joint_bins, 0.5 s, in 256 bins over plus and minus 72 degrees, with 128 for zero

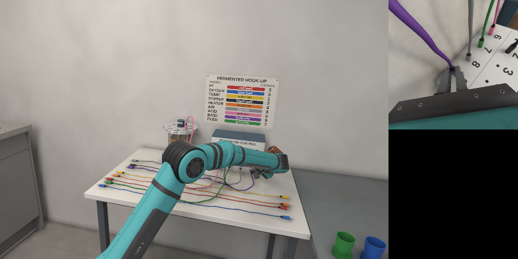R joints 35 33 76 59 68 -47, 933 -392 47, 61 54 -57, -8 76 64, 12. Camera -336 -468 652, 91 30 -30, 33 -94 4

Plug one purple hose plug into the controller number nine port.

127 131 124 128 128 130 0
